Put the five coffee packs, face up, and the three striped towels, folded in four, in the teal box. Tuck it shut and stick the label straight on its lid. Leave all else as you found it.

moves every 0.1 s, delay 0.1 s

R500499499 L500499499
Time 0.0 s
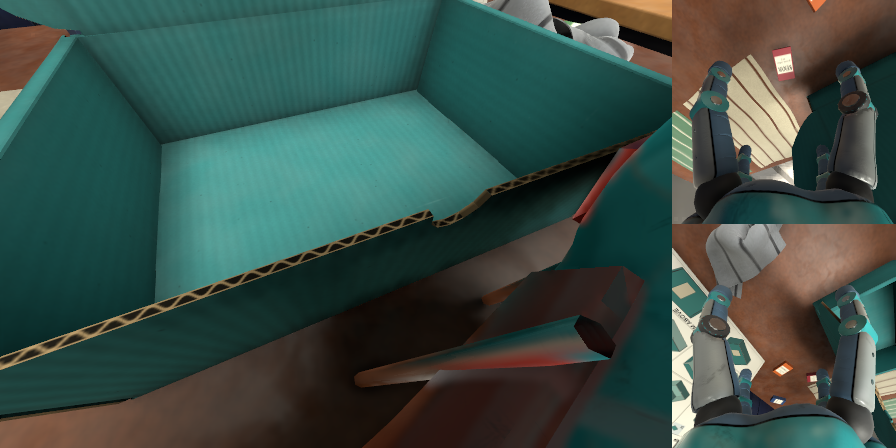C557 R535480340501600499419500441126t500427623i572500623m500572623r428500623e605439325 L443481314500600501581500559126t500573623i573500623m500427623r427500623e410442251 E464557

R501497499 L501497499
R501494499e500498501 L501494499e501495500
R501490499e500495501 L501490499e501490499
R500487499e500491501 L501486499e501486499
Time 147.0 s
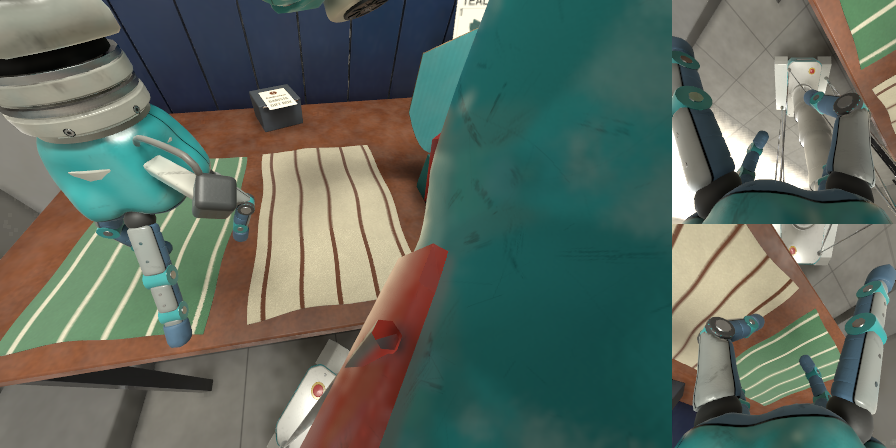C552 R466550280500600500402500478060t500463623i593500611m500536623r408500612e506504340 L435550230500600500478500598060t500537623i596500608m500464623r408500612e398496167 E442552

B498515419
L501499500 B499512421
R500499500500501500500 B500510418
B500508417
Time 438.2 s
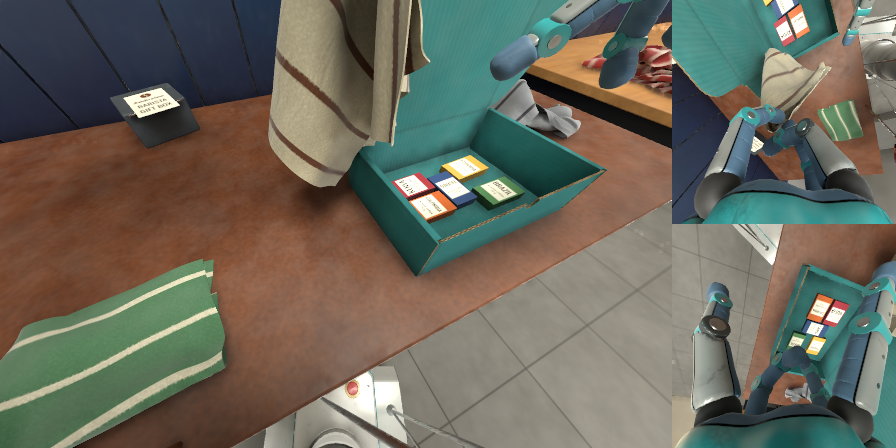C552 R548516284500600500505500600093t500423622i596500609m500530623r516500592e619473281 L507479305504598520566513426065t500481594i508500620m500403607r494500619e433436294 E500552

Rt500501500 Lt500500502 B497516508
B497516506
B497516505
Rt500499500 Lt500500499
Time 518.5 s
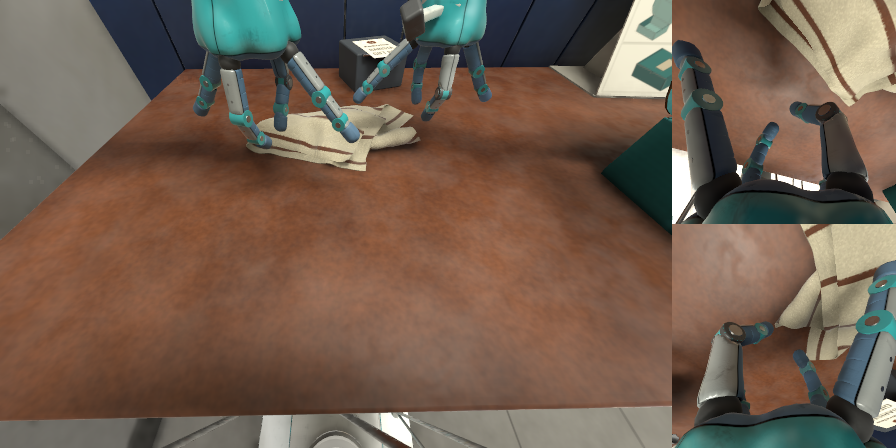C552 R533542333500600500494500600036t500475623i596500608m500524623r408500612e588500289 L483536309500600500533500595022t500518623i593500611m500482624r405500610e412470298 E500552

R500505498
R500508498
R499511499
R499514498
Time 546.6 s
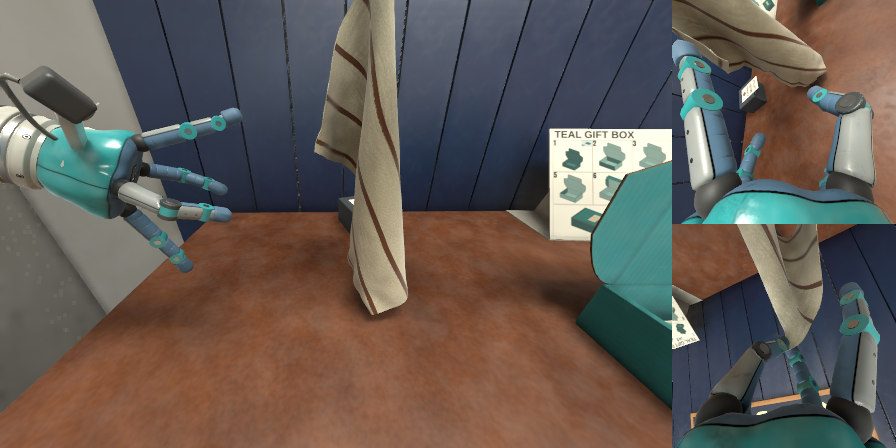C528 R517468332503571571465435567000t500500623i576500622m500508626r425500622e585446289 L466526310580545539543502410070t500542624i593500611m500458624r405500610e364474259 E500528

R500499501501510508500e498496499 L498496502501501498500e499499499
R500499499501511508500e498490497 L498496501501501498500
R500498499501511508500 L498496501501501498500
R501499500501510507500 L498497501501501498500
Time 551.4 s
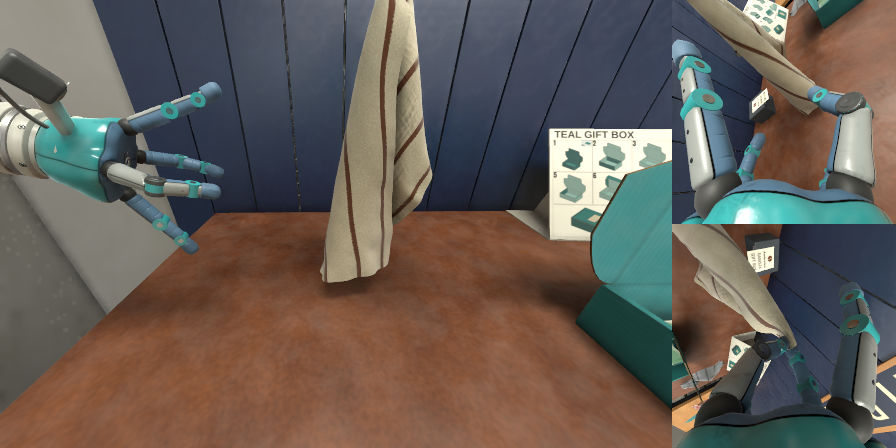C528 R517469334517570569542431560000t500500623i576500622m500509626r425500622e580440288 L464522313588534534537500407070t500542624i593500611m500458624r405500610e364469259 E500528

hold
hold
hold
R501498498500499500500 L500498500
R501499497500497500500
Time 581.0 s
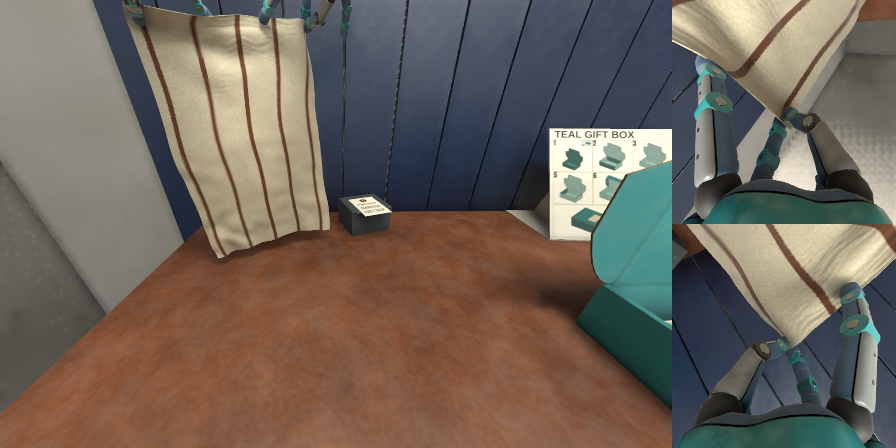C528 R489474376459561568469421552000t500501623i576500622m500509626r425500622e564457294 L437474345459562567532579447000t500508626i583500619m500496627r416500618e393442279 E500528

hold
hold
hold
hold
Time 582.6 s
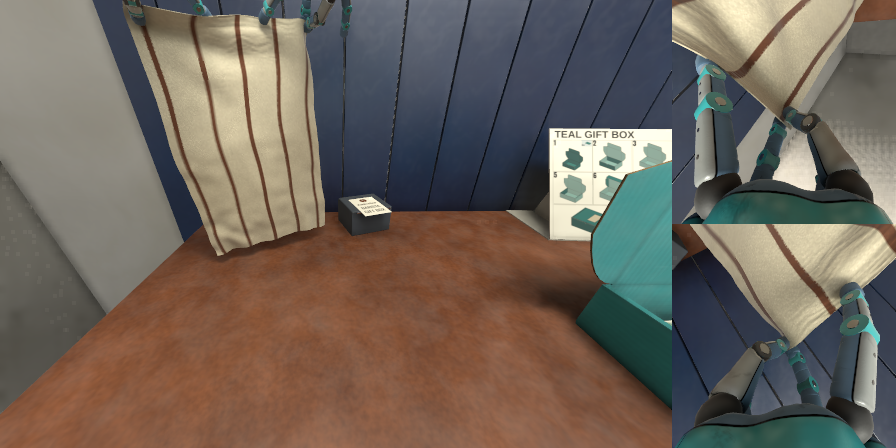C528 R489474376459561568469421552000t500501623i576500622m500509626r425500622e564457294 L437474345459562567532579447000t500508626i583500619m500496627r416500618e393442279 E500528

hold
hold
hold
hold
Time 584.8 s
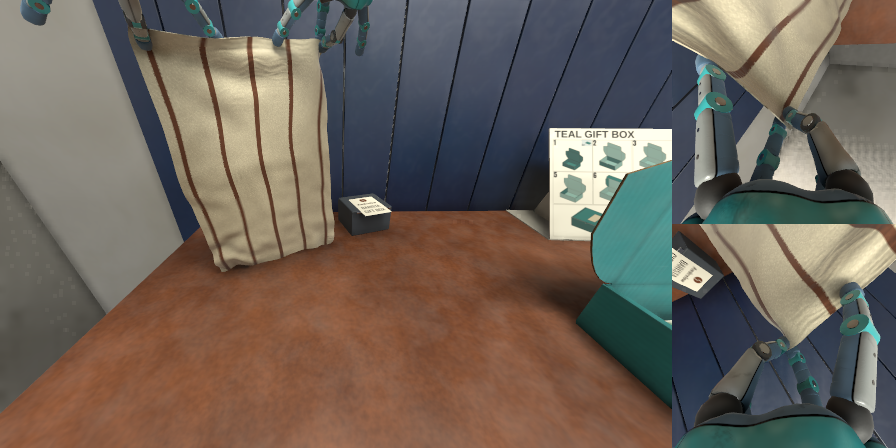C528 R497485363463569562464428559000t500501623i576500622m500509626r425500622e579460294 L445485332463570561537571440000t500508626i583500619m500496627r416500618e395442280 E500528

R511517481495500497500 L511516481495500498500
R510518482495500497500 L511518481495500497500
R511518482495500497500 L511518482496500497500
R511518481495500497500e512502498 L511517482496500497500
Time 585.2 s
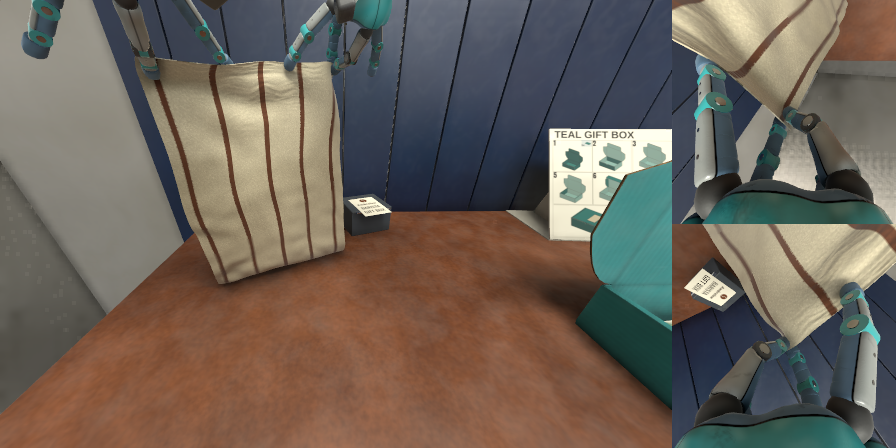C528 R502493355466575557461434564000t500501623i576500622m500509626r425500622e585462293 L450493324465575556539566436000t500508626i583500619m500496627r416500618e397444282 E500528

R511518482496500497500 L511517482495500497500
R510518482496500497500 L510518482495500497500
R510520483495500497500 L510519482495500497500
R509520483495500497500 L510519482495500497500
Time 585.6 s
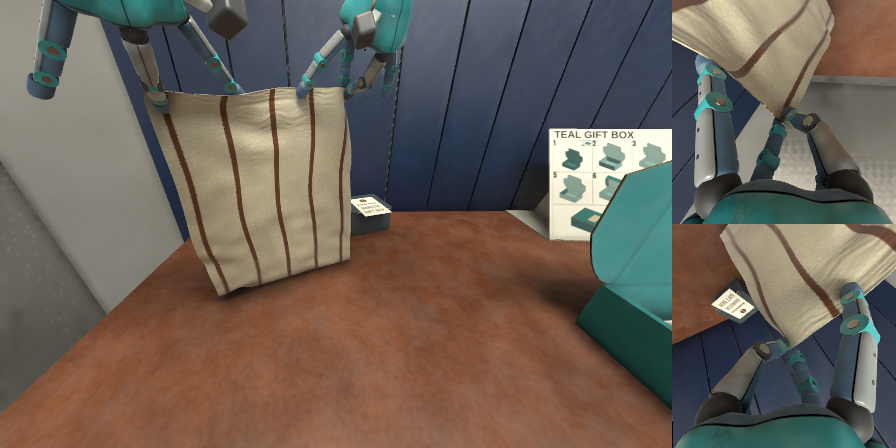C528 R506502347469580552459440568000t500501622i576500622m500509626r425500622e590464292 L455502316469581550542559431000t500508626i583500619m500496627r416500618e400448285 E500528

R510519483495500497500 L510518483496500497500
R510519483495500497500 L510519483496500497500
R510519483495500497500 L510519483495500497500
R510519483495500497500 L510519483495500497500
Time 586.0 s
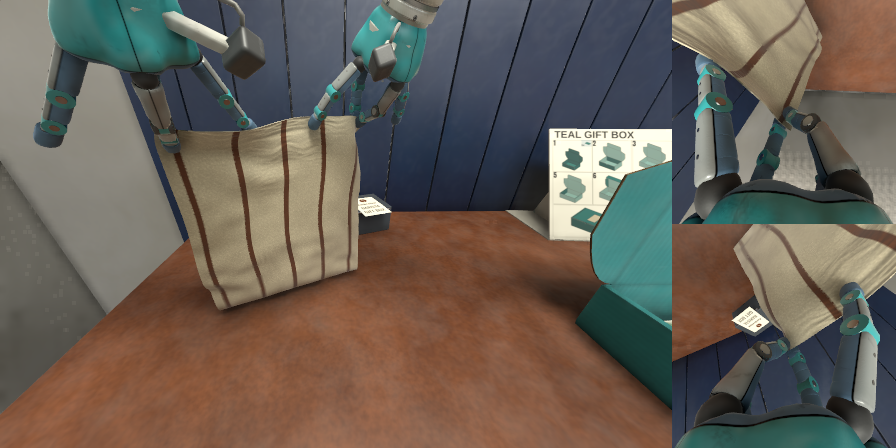C528 R511511340473585546456447573000t500502622i576500622m500509627r425500622e594467291 L459511309473585544545552427000t500508626i583500619m500496627r416500618e402452288 E500528

R510519483495500497500 L510519483496500498500
R510520483495500497500 L510519483496500498500
R510520483495500498500 L510519483496500497500
R510518483496500498500e508505497 L510519483495500497500
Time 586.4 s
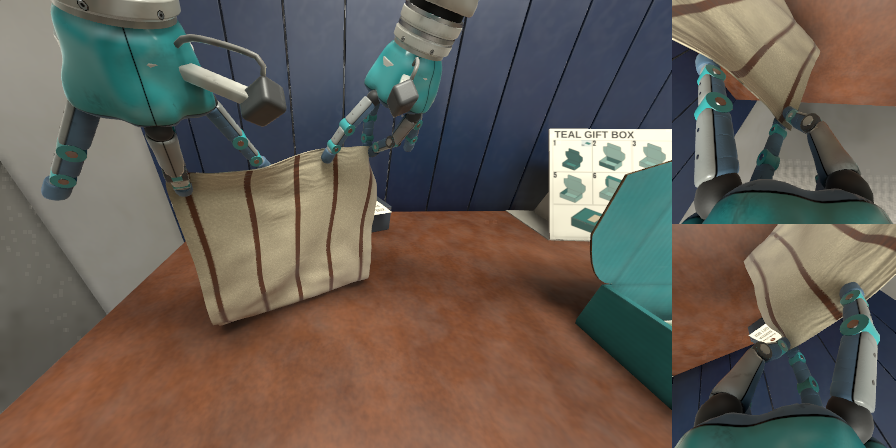C528 R515521333476589539454454576000t500502622i576500622m500509627r425500622e597471290 L464520302476589539547545424000t500508626i583500619m500496627r416500618e406458291 E500528

R510519483496500497500e508505497 L510519483495500497500
R510519483495500497500e505506498 L510519482496500497500
R510519483495500497500 L510519483496500497500
R510519483496500497500 L510518483496500497500
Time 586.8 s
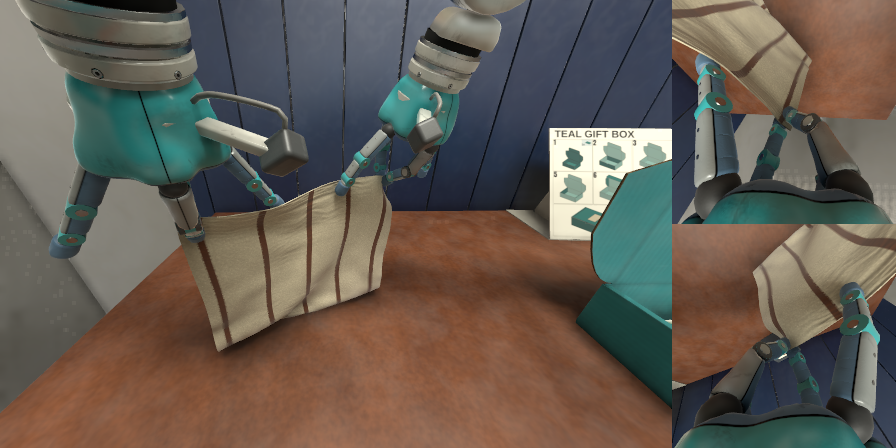C528 R520529325480592533452461579000t500502622i576500622m500509627r425500622e601473289 L468529294480593532549538421000t500508626i583500619m500496627r416500618e410465293 E500528

R510519483496500497500 L510518483496500497500
R510519483496500498500 L510519483496500498500
R509520483496500498500 L510520483496500498500
R510519484496500497500 L510520483496500497500
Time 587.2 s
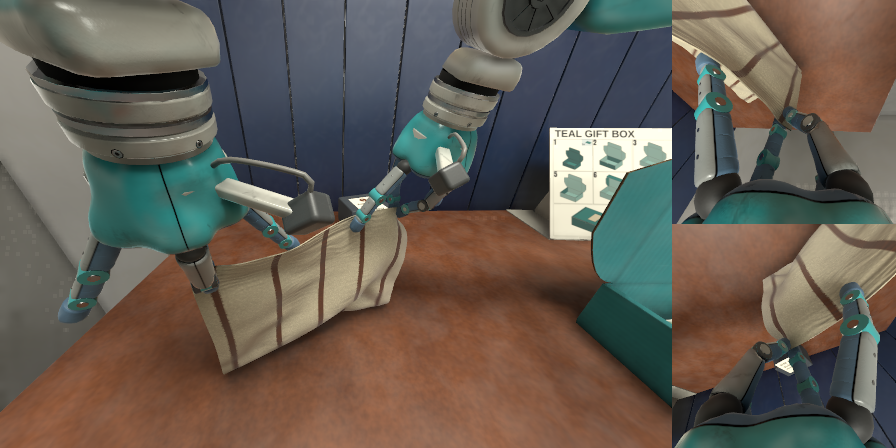C528 R524539318483595528451468581000t500502622i576500622m500509627r425500622e603477288 L473538287483595526550531419000t500508626i583500619m500496627r416500618e414472295 E500528

R510519484495500497500 L510519483496500497500
R509519483495500498500 L510519483496500497500
R510520483496500498500 L510519483496500497500
R510520484496500497500 L510519484496500497500
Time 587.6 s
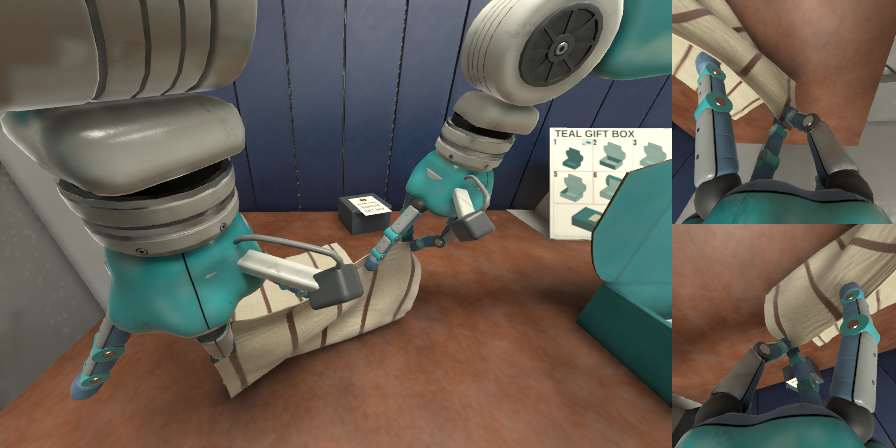C528 R528548311487597521450475583000t500502622i576500622m500509627r425500622e606482286 L477547279488597520551524417000t500508626i583500619m500496627r416500618e418481295 E500528

R510520483496500497500 L509520483496501498500
R509519483496500497500 L509519483496500497500
R510519483495500497500 L510519483495500497500
R510519483495500497500 L510519483495500497500
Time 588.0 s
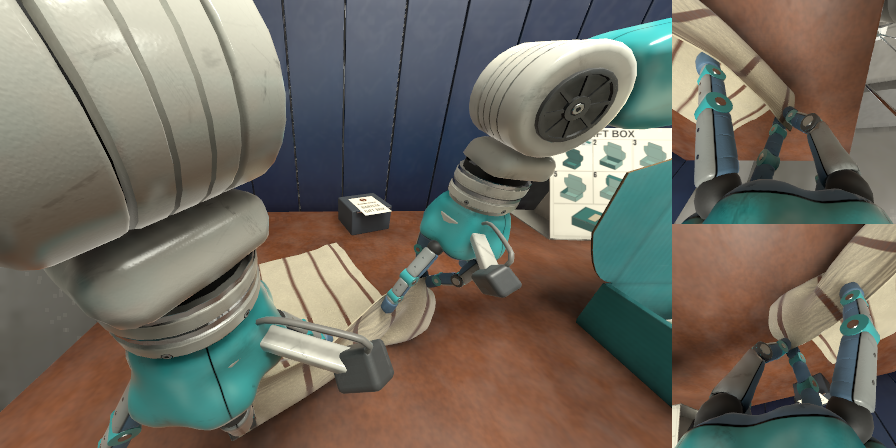C528 R533557303491599514449483584000t500503622i576500622m500509627r425500622e607487285 L482557272491599513552516416000t500508626i583500619m500496627r416500618e422489294 E500528

R510519483495500497500e502507497 L510519483495500497500
R510519484495500497500 L510519483495500497500
R510519484494500497500 L510519483495500496500
R510519483494500496500 L510519483494500496500
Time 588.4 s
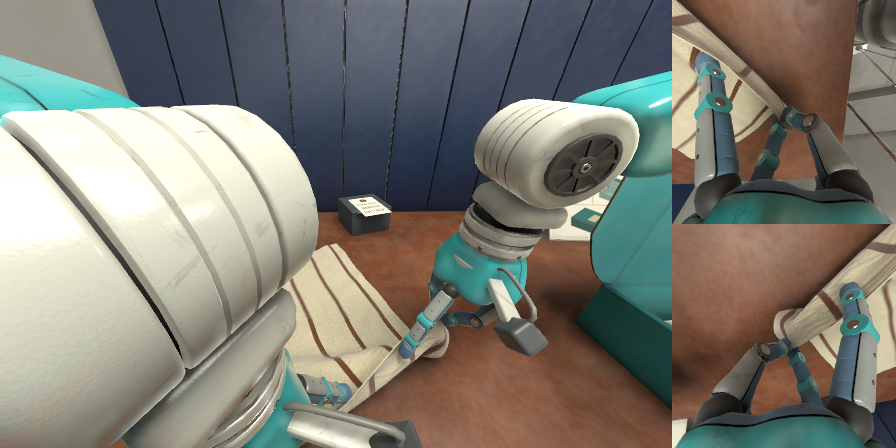C528 R537567296496600506448493585000t500503622i576500622m500509627r425500622e609491283 L486566264496600506552507415000t500508626i583500619m500496627r416500618e424498292 E500528

R510519483494500496500 L510518484494500496500
R508516485494500496500 L509516485494500496500
R507513487495500497500 L507513487495500497500
R506509491496500498500 L505510490496500497500
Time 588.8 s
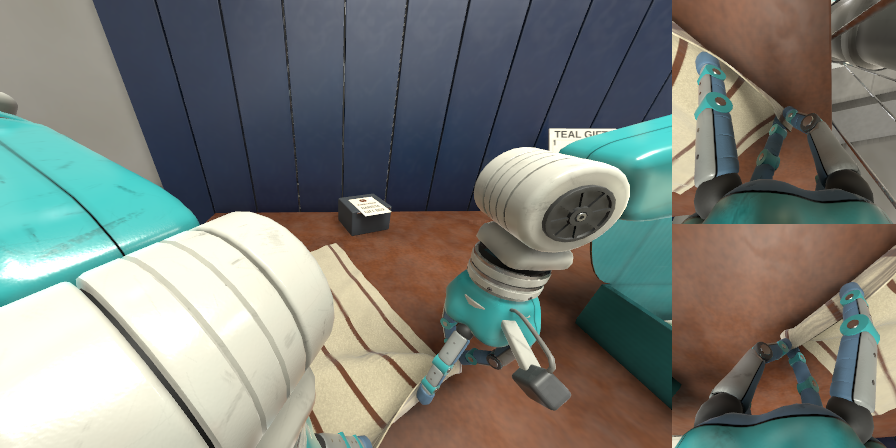C528 R541574289501600498448503585000t500503621i576500622m500510627r425500622e609495282 L490574258501600497553496415000t500508626i583500619m500496627r416500618e425506290 E500528

R504506493497500498500 L504506492497500497500
R502503496 L502503496
hold
Rt500513491
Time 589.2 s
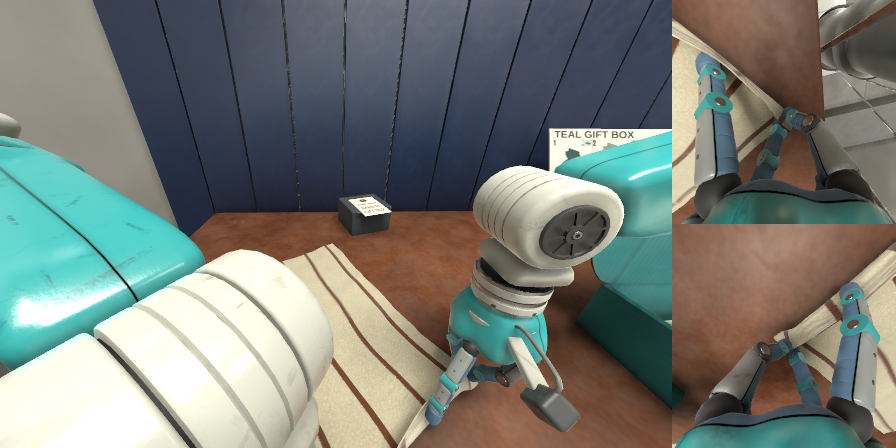C528 R542577287503600495448506585000t500503621i576500622m500510627r425500622e608496282 L492576256504600494552493415000t500508626i583500619m500496627r416500618e425508289 E500528

hold
L500498499 E500502
E500519
E500547
E500573
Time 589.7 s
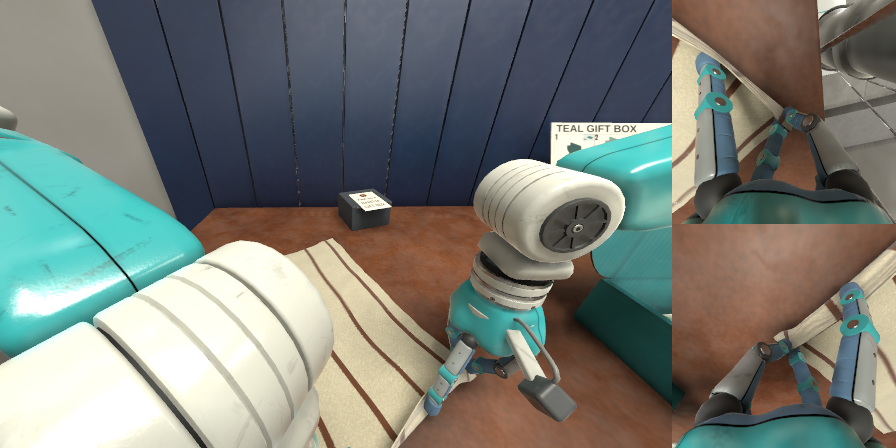C533 R542575288503600495448506585000t500503621i576500622m500510627r425500622e608495282 L492574256504600494552493415000t500508626i583500619m500496627r416500618e425506289 E500532

E500585
E500573
E500546
hold
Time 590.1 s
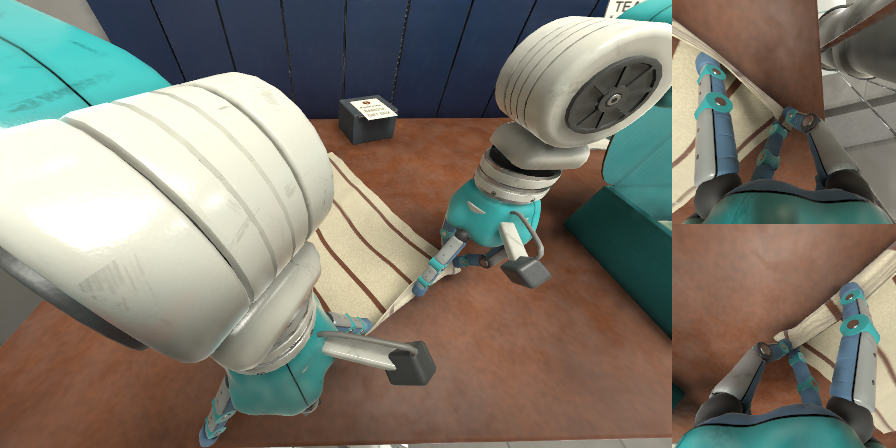C551 R542568290503600495448506585000t500503621i576500622m500510627r425500622e608487284 L492567259504600494552493415000t500508626i583500619m500496627r416500618e425499291 E500550

hold
hold
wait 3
R502498496t500512491m500470479r499500500 L502498496t500478486i503500498m500531480r499500499
R504497493t500501497i507500496m500482487r493500496 L504497494t500488491i506500496m500518489r496500497
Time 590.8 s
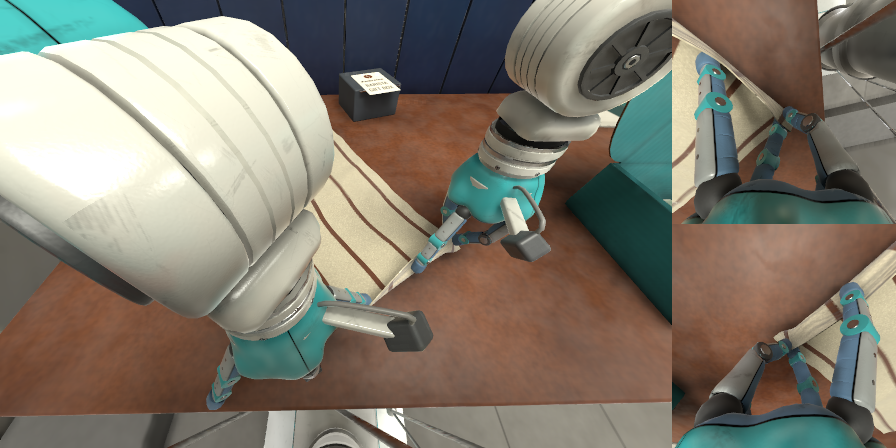C552 R542567290503600495448506585000t500503621i576500622m500510627r425500622e609487285 L492566259504600494552493415000t500508626i583500619m500496627r416500618e425498292 E500552

R504492493t500487501i513500493m500502495r487500493 L503492494t500505497i511500492m500495498r493500495
R502486496t500479503i519500488m500513498r482500488 L502485496t500513497i509500493m500485497r486500489
R499481499t500476502i514500489m500513497r486500489 L500481499500500501500t500515498i505500496m500480496
R499479501t500484501 L499480501i504500496r492500494
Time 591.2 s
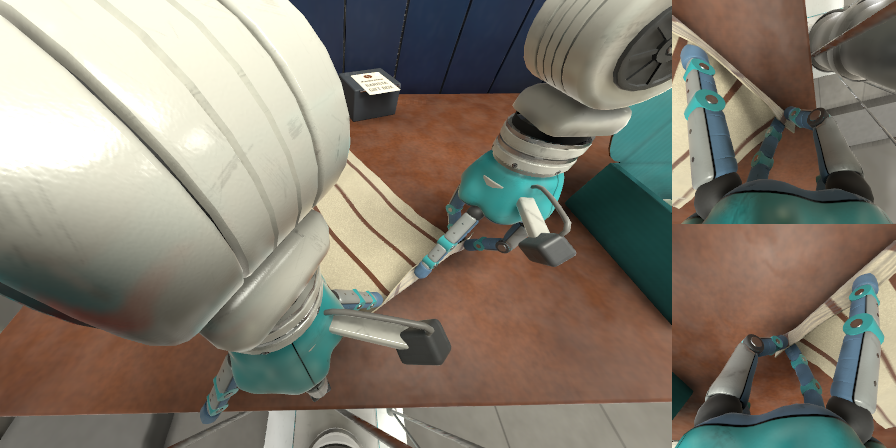C552 R544563288503600495448506585014t500488623i591500613m500515623r409500613e611484284 L493562257504600494552493415012t500516623i592500613m500490624r409500613e427496293 E500552

R498478503501500500500t500494500i503500497m500505500r494500495 L497479504501500501500t500504500i504500496m500491499
R495480506501500501500i503500497r496500496 L495480507502500501500r498500498
R493482509501500501500r498500498 L494482510502500501500t500499501
R493484512502500501500i506500495m500499500r497500497 L493485511502500501500
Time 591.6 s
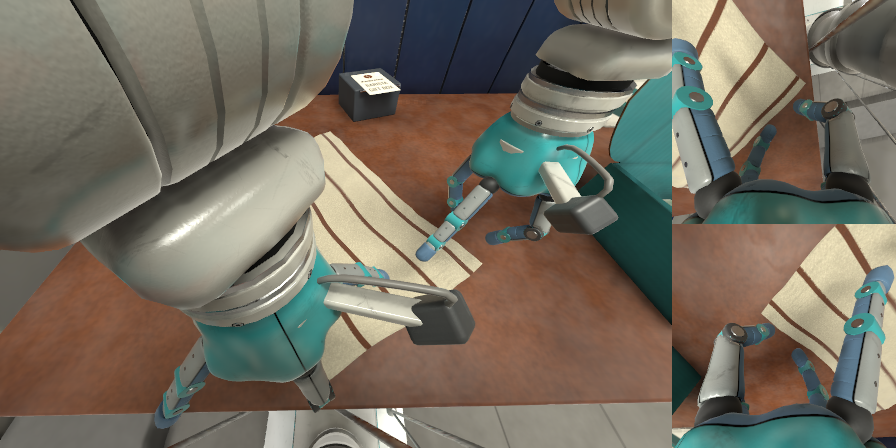C552 R542554291502600496448504585031t500478623i592500612m500523623r406500611e610479286 L491554260503600496552495415031t500523623i595500609m500478623r404500609e425490295 E500552

R491488514502500501500r497500497 L491488514
R490491516i503500497e491492507 L489492515501500501500
R490493517501500501500i502500498 L488494516501500501500
R490494518502500501500 L488494516
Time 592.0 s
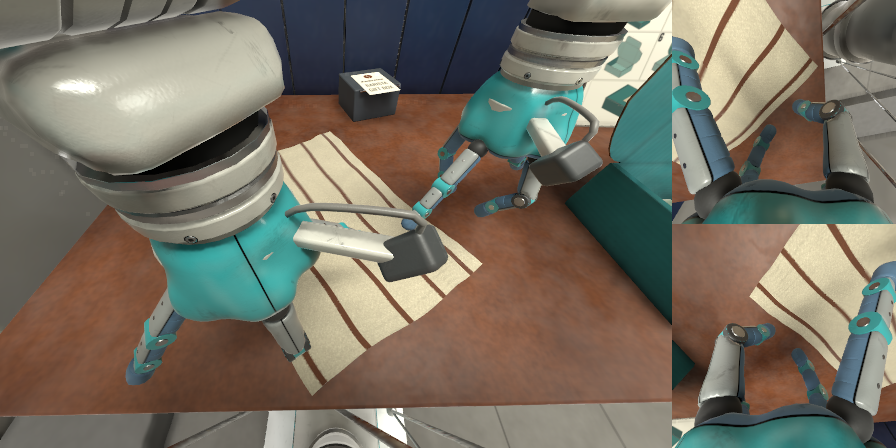C552 R538550298501600498448502586031t500478623i595500610m500522623r407500611e607476288 L487549266501600498553498415031t500522623i596500608m500478623r404500608e420485296 E500552

R490496517i502500498 L489495516501500501500
R490496518i503500497 L488496516
R490496518501500501500 L488497516
R491496518 L488497517501500500500
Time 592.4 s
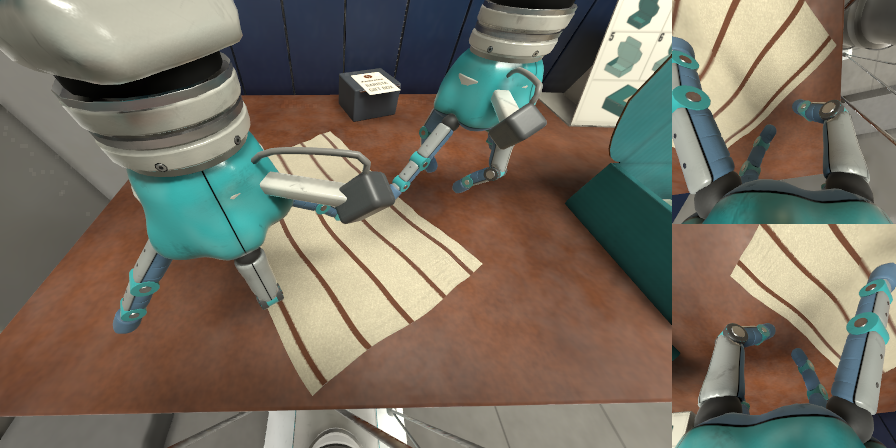C552 R534548306500600499448501586030t500478623i594500610m500522623r407500611e602476291 L482548274500600499553499415031t500522623i596500608m500478623r404500608e412481295 E500552

R491496518 L488497517
R490497518501500500500 L488498516
R489498517 L488498516
R489498517 L488499516
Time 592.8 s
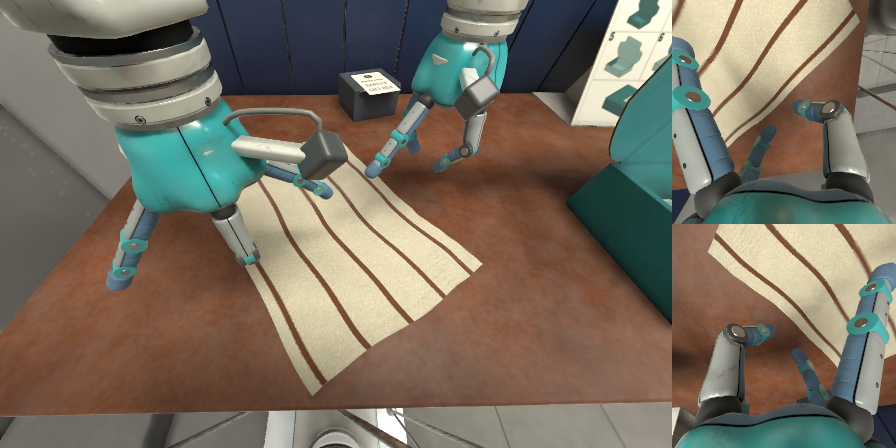C552 R530548314500600500448500586030t500478623i594500610m500522623r407500611e597476293 L476547282500600500552500415031t500522623i596500608m500478623r404500608e406479294 E500552

R489499518 L489500517
R490500518 L489501517
R490502517 L489502516
R489503517 L489503516
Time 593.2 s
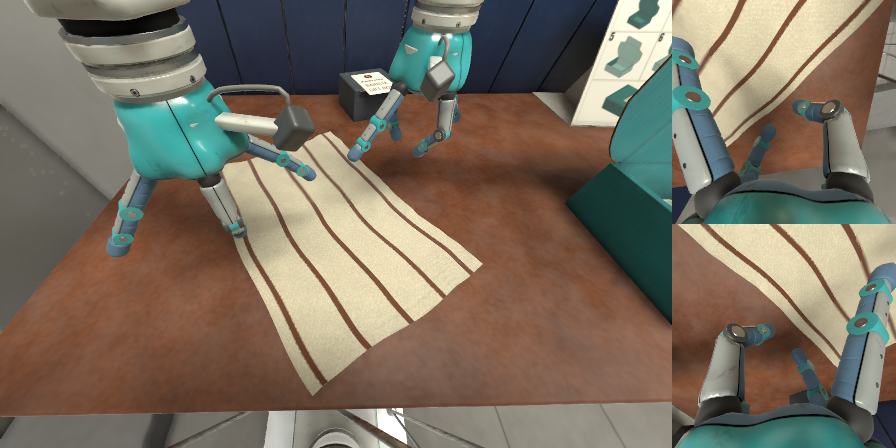C552 R525548322500600500448500586030t500478623i594500610m500522623r407500611e590477295 L471548290500600500552500415031t500522623i596500608m500478623r404500608e400477292 E500552

R489504517 L489505516
R490504516 L489505516
R491504514 L491505514
R492503512 L493504511
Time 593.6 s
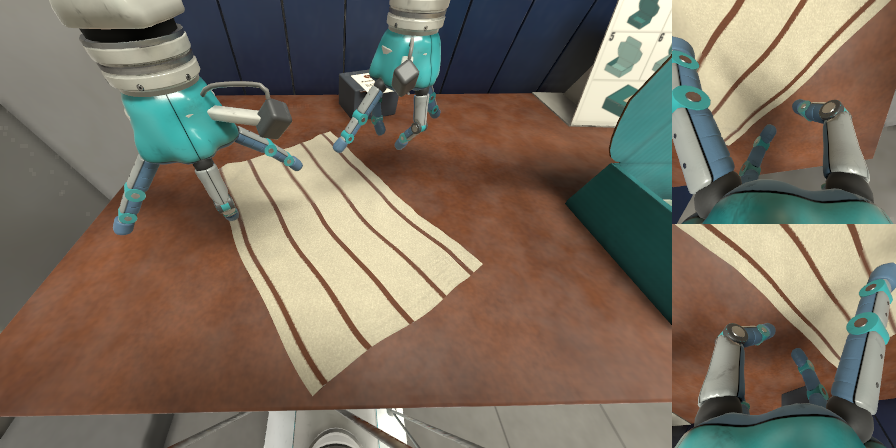C552 R520551330500600500448500586030t500478623i594500610m500522623r407500611e582479296 L467550297500600500552500415031t500522623i596500608m500478623r404500608e397477291 E500552

R494503508501500500500 L495503508
R496502505 L496502506
hold
R500499500
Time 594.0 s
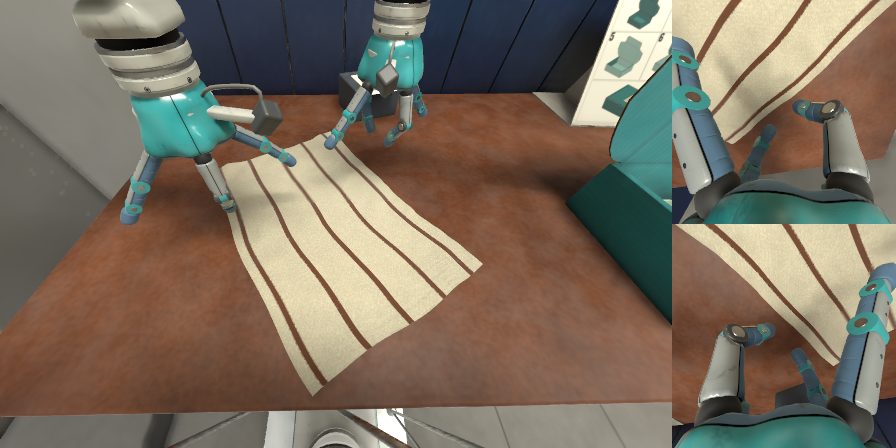C552 R518552333500600500448500586030t500478623i594500610m500522623r407500611e579480296 L465552301500600500552500415031t500522623i596500608m500478623r404500608e396477290 E500552

hold
hold
R500501496 L502501497e502500501
R500505492 L503505494e504500502
R500509488500501500500 L505509491e505507501
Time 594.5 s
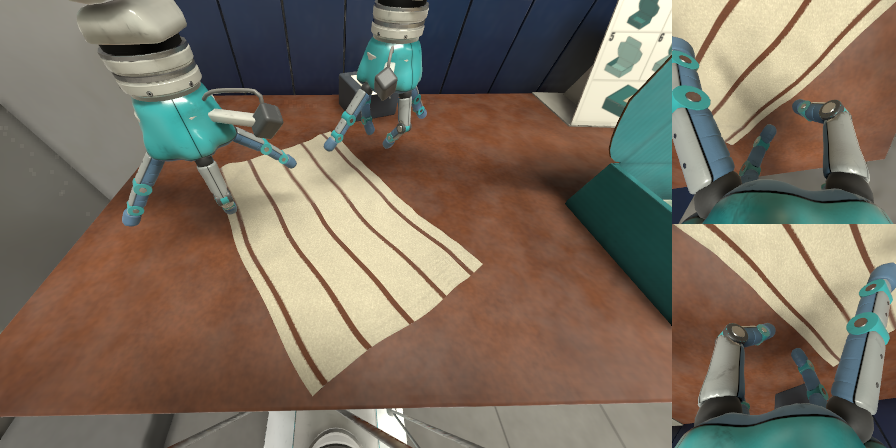C552 R518554332500600501448499586030t500478623i594500610m500522623r407500611e579481296 L465554300500600500552500415031t500522623i596500608m500478623r404500608e397477291 E500552

R500513486 L505512490e505512500
R501517486 L505516490500501500500e506513500
R501520486 L505519490
R501520489e500509498 L504519492
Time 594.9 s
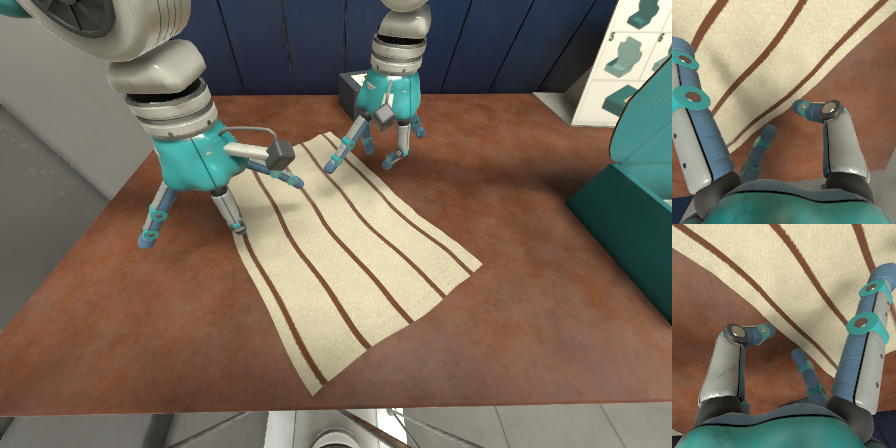C552 R518562326500600501449499586030t500478623i594500610m500522623r407500611e581486295 L468561296500600500552500414031t500522623i596500608m500478623r404500608e399483291 E500552

R500518492 L503517494
R499512496 L501512496
R500508497 L501508497
R500504498 L501504499
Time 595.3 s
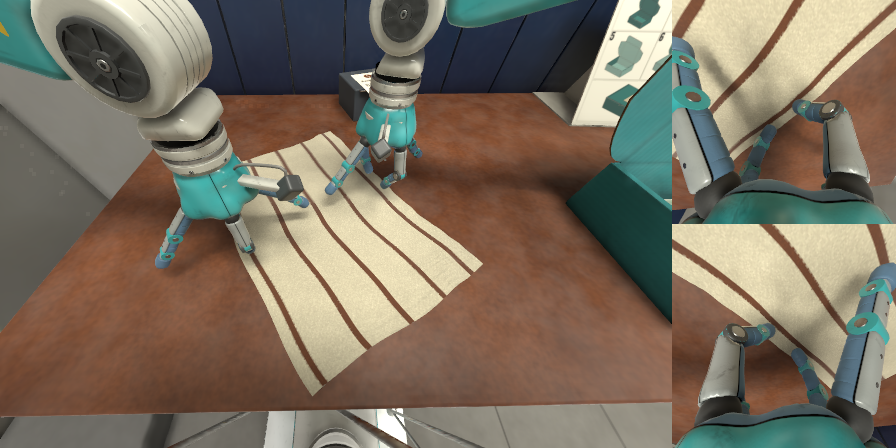C552 R518568324500600501449499586030t500478623i594500610m500522623r407500611e580488294 L469567294500600500552500414031t500522623i596500608m500478623r404500608e401487290 E500552

hold
R500499500
hold
L500498499
hold
R500499499 L500499499
R500500499 L500500499
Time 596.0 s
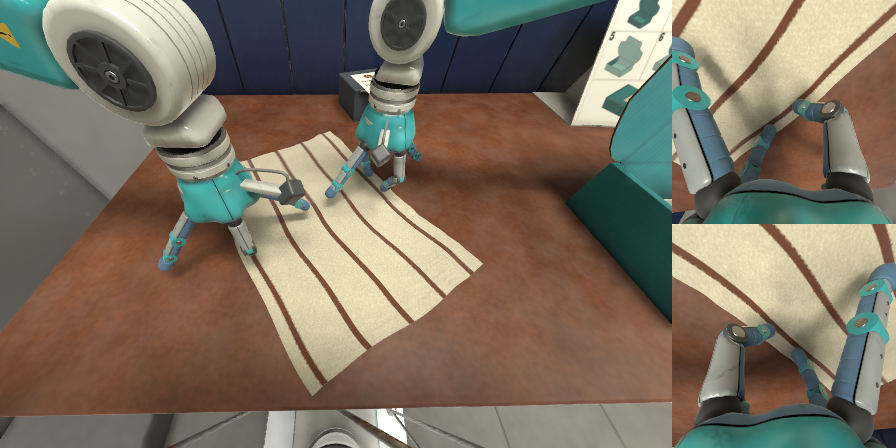C552 R518569324500600501449499586030t500478623i594500610m500522623r407500611e580489294 L469568294500600500552500414031t500522623i596500608m500478623r404500608e401487290 E500552

R500501499 L500501499
R500502500 L500502499
R500502500 L500502499
R500501499 L500501499
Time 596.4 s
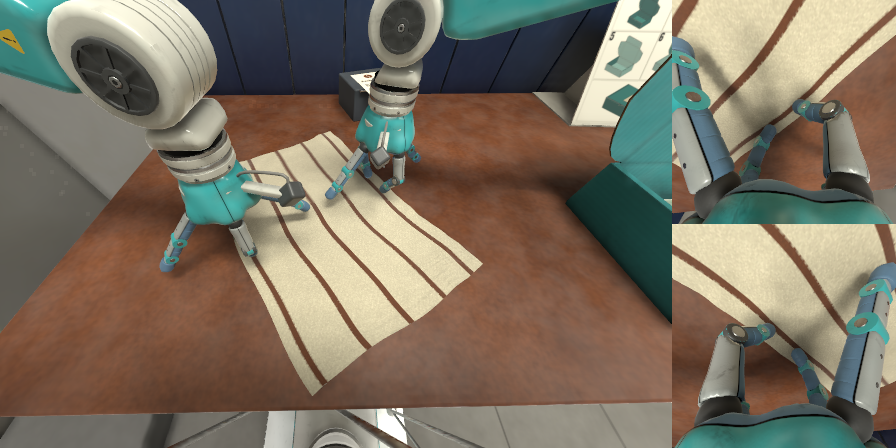C552 R518570324500600501449499586030t500478623i594500610m500522623r407500611e580489294 L469569294500600500552500414031t500522623i596500608m500478623r404500608e401488290 E500552

R500501499 L500501499
R500502499 L500502499
R500502499 L500502499
R500501499 L500501499
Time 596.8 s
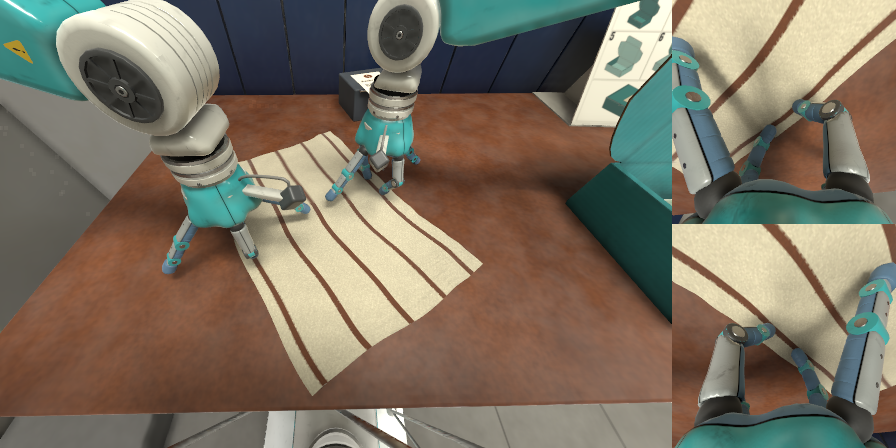C552 R518571324500600501449499586030t500478623i594500610m500522623r407500611e579490294 L469570294500600500552500414031t500522623i596500608m500478623r404500608e401489290 E500552

R500501499 L499501499
R500502499 L499502500m500501501
R500502499
hold
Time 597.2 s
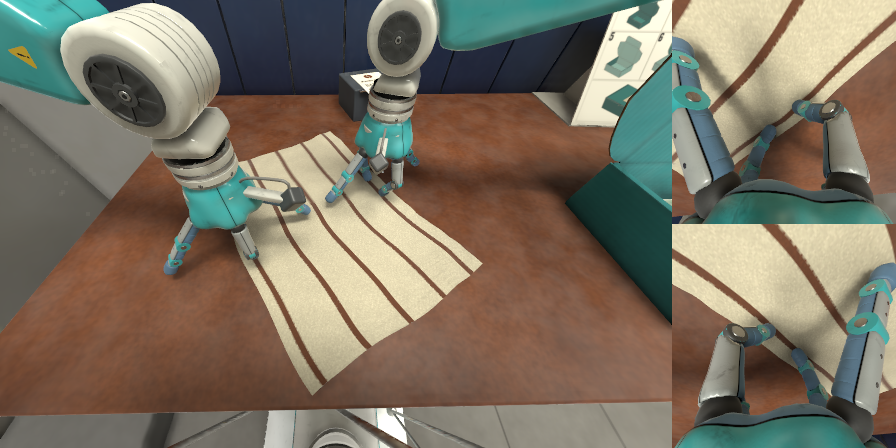C552 R518572324500600501449499586030t500479623i594500610m500522623r407500611e579491294 L469570294500600500552500414030t500521623i596500608m500478623r404500608e401489290 E500552

hold
L500502499
hold
Rt500504500i502500498m500495500 Lt500495500m500505500
hold
Rm500495500 L499501499t500495500
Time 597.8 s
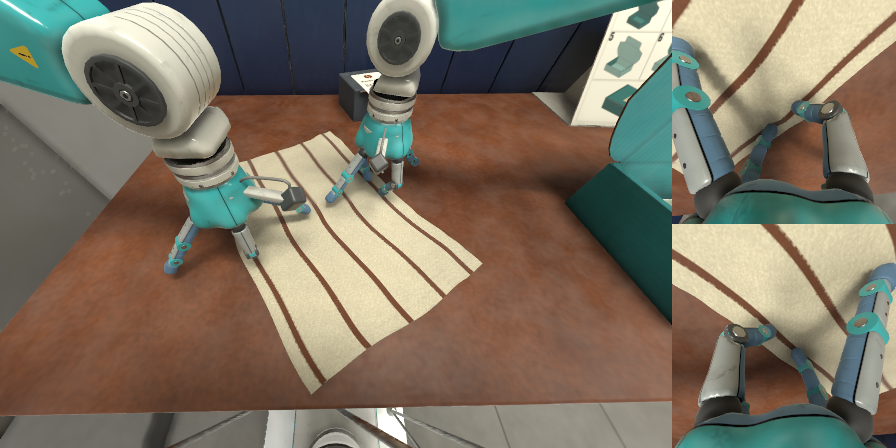C552 R518572324500600501449499586024t500481623i594500610m500519623r407500611e579491294 L469570294500600500552500414022t500518623i596500608m500482623r404500608e401489290 E500552

Rt500504501m500495500 Lt500495500m500504500
Rm500495500 Lt500495500m500504500
Rt500504500m500495500 Lt500495500m500504500
Rt500504500m500495500 Lt500496500m500504500
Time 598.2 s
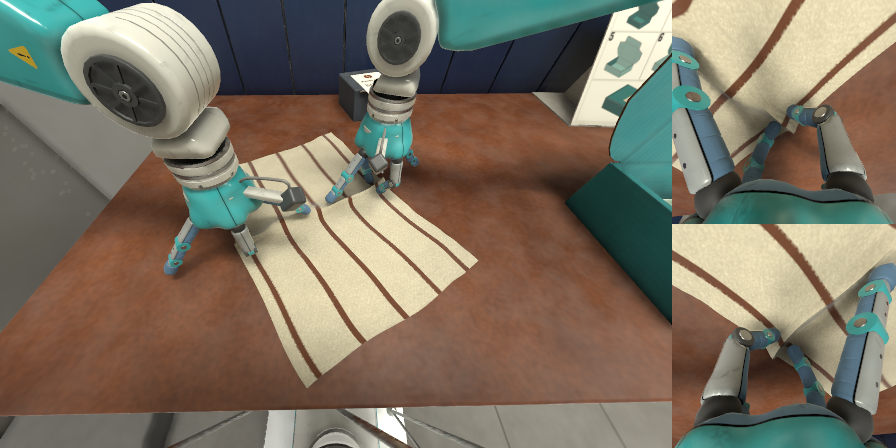C552 R518572324500600501449499586014t500486623i594500610m500514623r407500611e579491294 L469570294500600500552500414012t500512623i596500608m500487623r404500608e401489290 E500552

Rt500504500m500495500 L499502500t500496500m500504500
Rt500504500m500496500 Lt500496501m500504501
Rt500504500m500496500 Lt500496501m500503501
Rt500503501m500496501 L499501499t500496501m500504501
